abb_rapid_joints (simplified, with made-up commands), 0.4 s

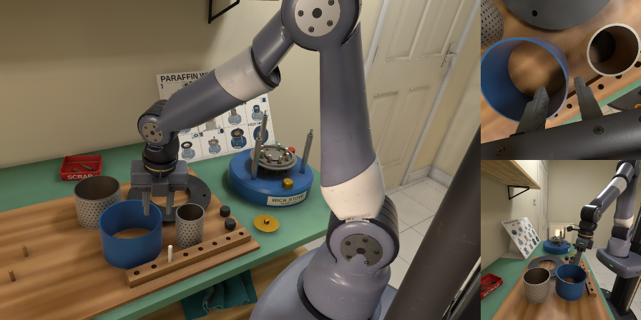R joints -21 28 100 -6 46 62, 453 130 134, 12 -4 -99, -61 -79 -5, 36. Torso joints 497. Base. Camera -44 524 650, 51 -69 -51, -77 -64 10
MoveAbsJ [-20.6,28.0,100.3,-6.1,45.9,62.2], v10, fine, tool0;
g_MoveTo 35.7;
Set_torso [497.3];
Set_base [0.0,0.0,0.0];

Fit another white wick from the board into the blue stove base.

MoveAbsJ [-24.2,24.2,106.0,0.2,49.3,68.7], v200, fine, tool0;
